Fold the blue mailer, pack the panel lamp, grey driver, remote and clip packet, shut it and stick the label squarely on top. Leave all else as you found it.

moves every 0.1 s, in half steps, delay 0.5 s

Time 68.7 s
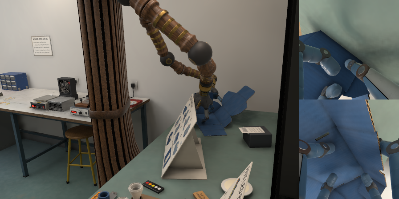C516 R577646656492592537474462589090t500445678i556500678m500555679r444500679e554532542 L602647699473559424519581555015t500500679i534500632m500466632r401500679e531557728

R506508497517522504500e465522482 L473498498503500496500
R506508497515522504500t500488503i497501499 L473498496503500496500r503499502
R508508499513524504500t500488503 L473498498505500493500r504500502
R508508499515524504500i496502499 L473498498507500495500
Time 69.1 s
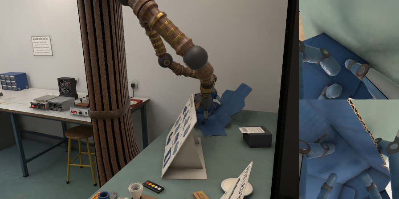C516 R579646656495590544489456589090t500445678i557500679m500555679r444500679e548536538 L599647697472560425524580555015t500500679i534500632m500466632r400500679e525561726

R504508499512518502500i496503499 L473500498508500497500
L479500497508500497500
R500510502506502499500i495504499 L488500498508500497500
L494500499
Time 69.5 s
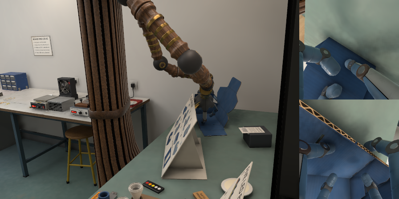C516 R581645655501586551505449586090t500446678i557499680m500555679r444500679e541539534 L593647697475563426527578557015t500500679i534500632m500466632r399499679e516565721

Lr503501499
Ri495504499 Lr502501499
Rt500487503
L500498500503502506500r505501500
